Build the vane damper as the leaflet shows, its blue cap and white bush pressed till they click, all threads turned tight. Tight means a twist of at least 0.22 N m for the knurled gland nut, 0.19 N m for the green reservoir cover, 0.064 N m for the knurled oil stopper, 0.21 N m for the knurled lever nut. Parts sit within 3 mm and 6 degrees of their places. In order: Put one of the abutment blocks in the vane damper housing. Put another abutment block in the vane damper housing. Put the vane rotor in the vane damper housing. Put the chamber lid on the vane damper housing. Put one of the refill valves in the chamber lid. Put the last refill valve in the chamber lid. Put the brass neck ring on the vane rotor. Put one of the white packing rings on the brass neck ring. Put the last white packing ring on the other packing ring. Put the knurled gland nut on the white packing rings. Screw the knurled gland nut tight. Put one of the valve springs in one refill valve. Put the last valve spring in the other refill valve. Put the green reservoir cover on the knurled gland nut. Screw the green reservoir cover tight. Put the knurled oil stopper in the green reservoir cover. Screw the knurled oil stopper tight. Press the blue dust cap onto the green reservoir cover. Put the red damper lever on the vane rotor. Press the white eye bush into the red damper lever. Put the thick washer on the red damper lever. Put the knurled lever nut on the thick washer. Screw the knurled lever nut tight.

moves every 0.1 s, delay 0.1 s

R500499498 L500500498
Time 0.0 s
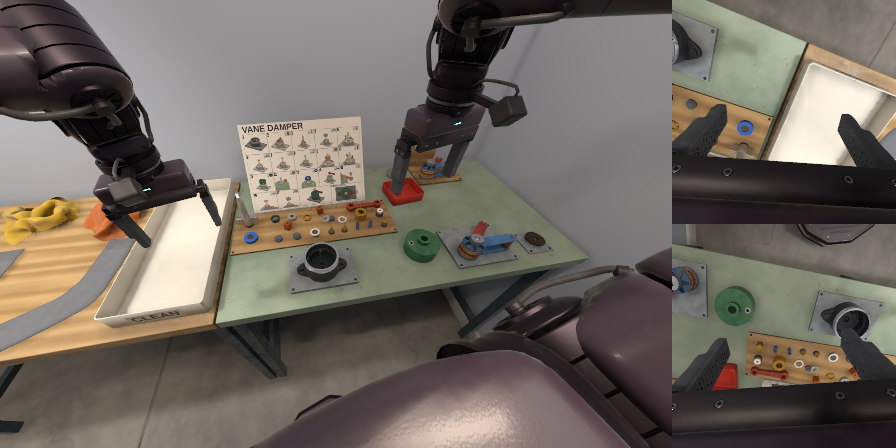C547 R539565334500600500411500455110e590495277 L428582318500600500411500455110e409504244

B503497496
B512491486
B523482472
B532474460
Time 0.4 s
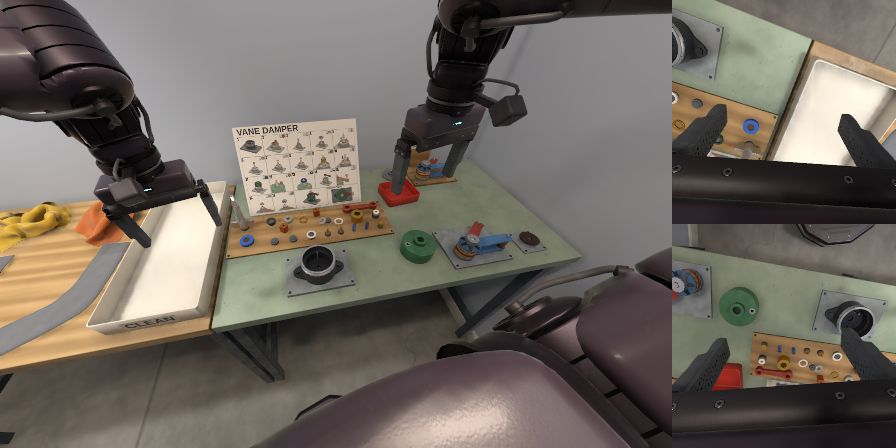C546 R539564335500600501411500455110e590496279 L428582318500600501411500455110e409504244

R503503507 L503501506 B538468452
B541466448
B540467449
B535470455
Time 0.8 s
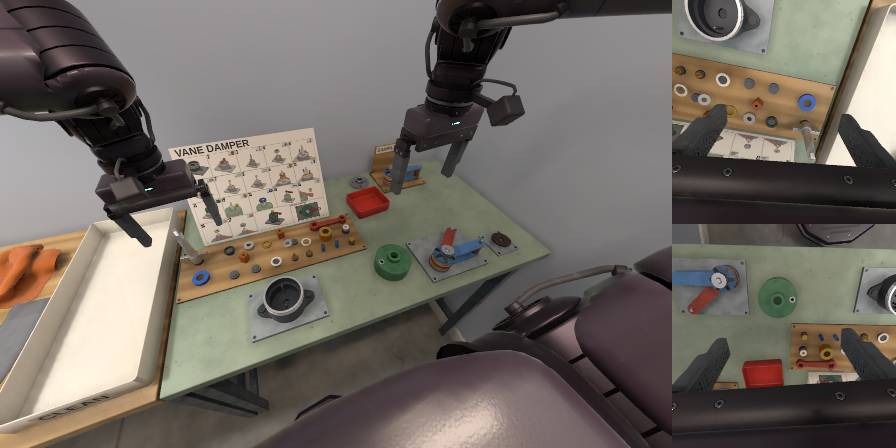C547 R539565335500600499410500455110e588495275 L428583317500600499411500455110e408504239

B528476464
B519484475
B509493488
hold
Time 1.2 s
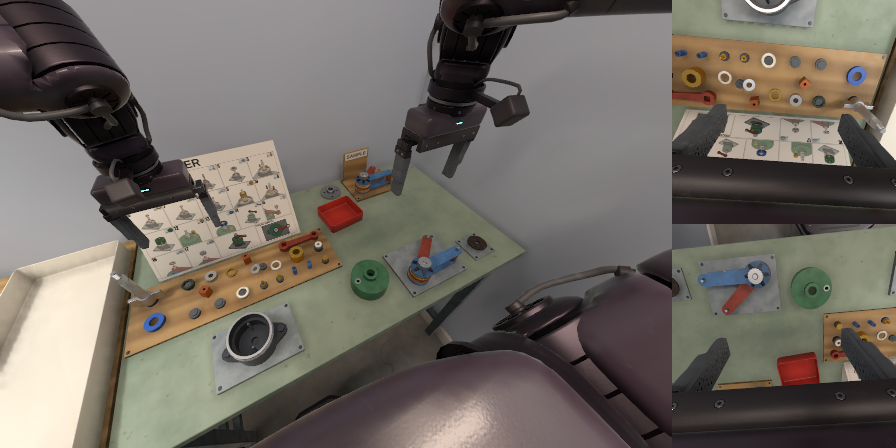C547 R539565333499600500411499455110e589495274 L428582316499600500411499455110e407503241

hold
hold
hold
hold
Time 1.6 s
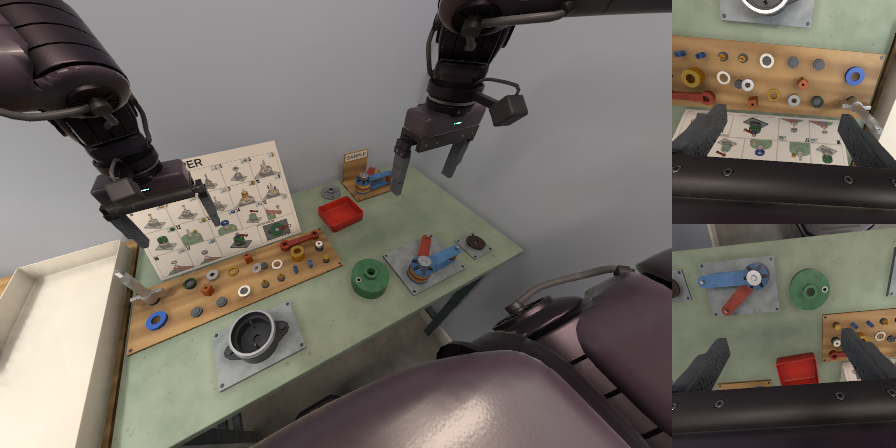C547 R539564334500600500411500455110e591495278 L428582318500600500411500455110e409504245

hold
hold
hold
hold
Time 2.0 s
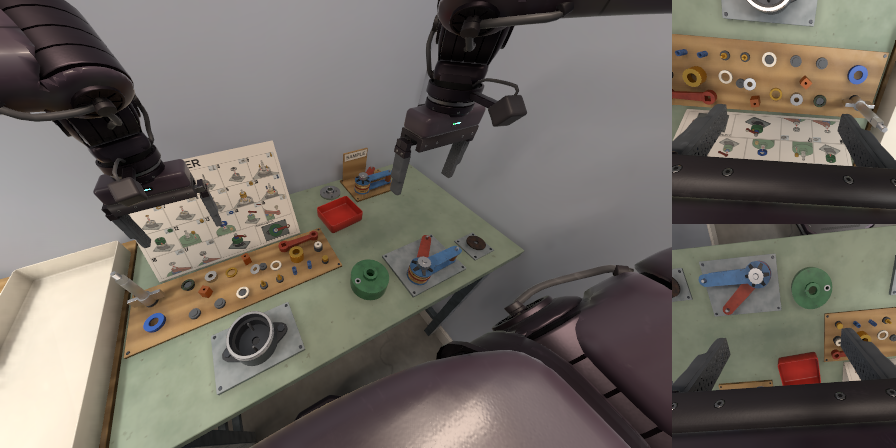C547 R539565334500600500411500455110e590495276 L428582317500600500411500455110e409504244

hold
hold
R501500500500500501500
R502499501501499502500
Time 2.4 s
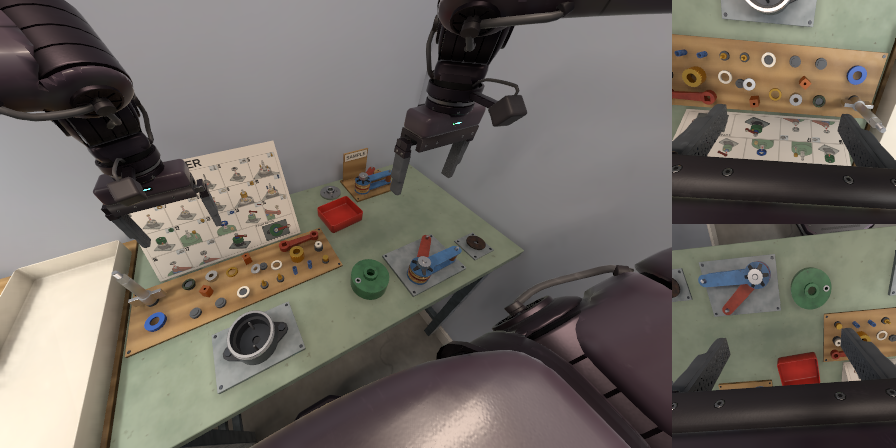C547 R539565335500600500411500455110e590495277 L428582317500600500411500455110e409504244

R502497501501498504500
R503497501502497505500
R504497502502496506500
R504497503503495507500
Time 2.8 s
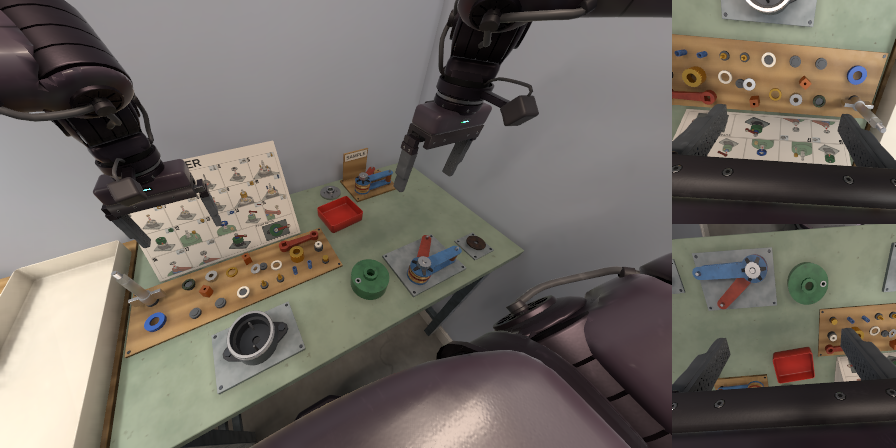C547 R541564336493600502412495452110e594498276 L428582317500600500411500455110e409504244

R503497504503495509500
R502498504503494510500
R502498505504493510500e521523502
R501499505506491511500e522527504
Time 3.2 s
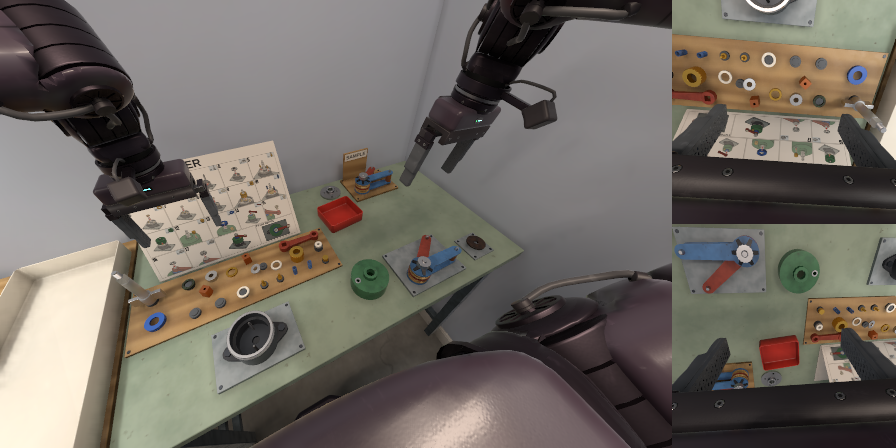C547 R542563338479598505419485444110e602504274 L428582317500600500411500455110e409504244

R498499505506490512500e521529504
R495499506507489513500e519531506
R492500506508488513500e517534508
R488500506508486513500e515536511
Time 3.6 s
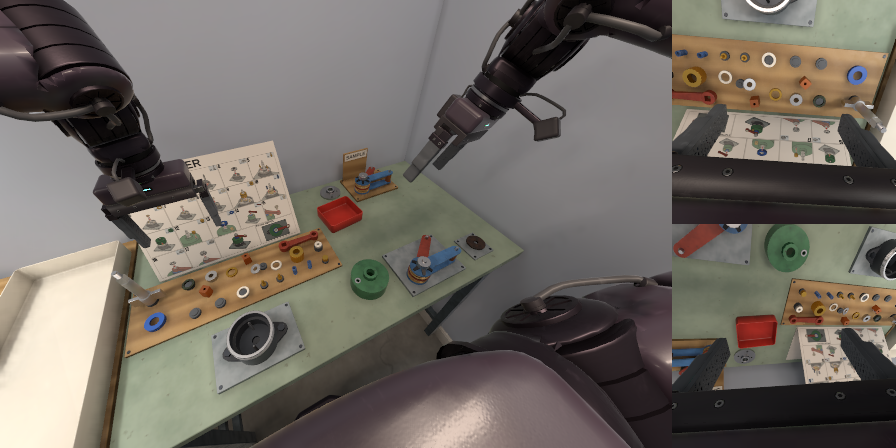C547 R541563342459591509433476430110e611518276 L428582317500600500411500455110e409504244

R483499506509485514500e512538514
R478498506511484514500e509540517
R473496505512482514500e504540522
R468494503513481514500e499539525
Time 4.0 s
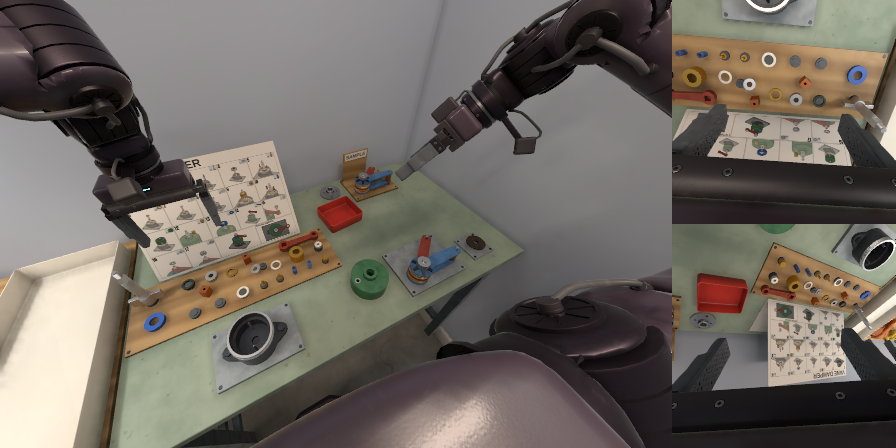C547 R532563345438578509458476413110e617535282 L428582317500600500411500455110e408504244

R463493501515480513500e493539530
R458493497516478513500e487536533
R453495494517475512500e481531536 Le502501503
R451498491517473510500e476525538
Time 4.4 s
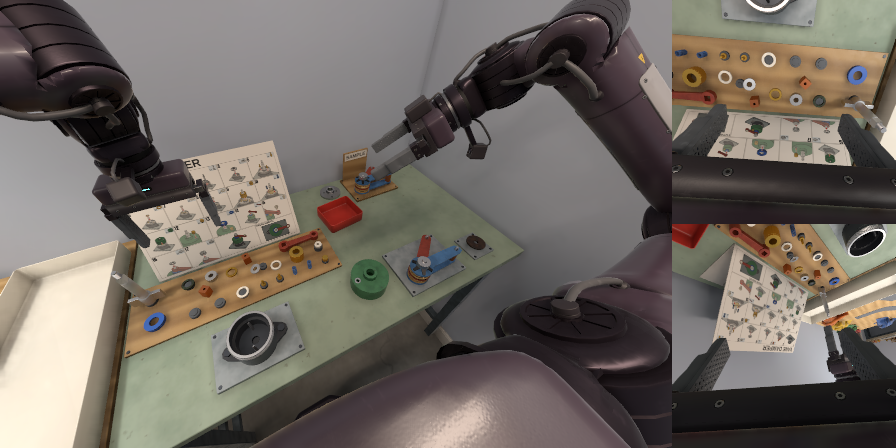C547 R515560345422562501493492401110e614552294 L428582317500600500411500455110e408503244

R449501487518472507500e471515539
R452508483517473505500e471510534
R456512482516474503500e470504530
R461514480516474501500e470496527
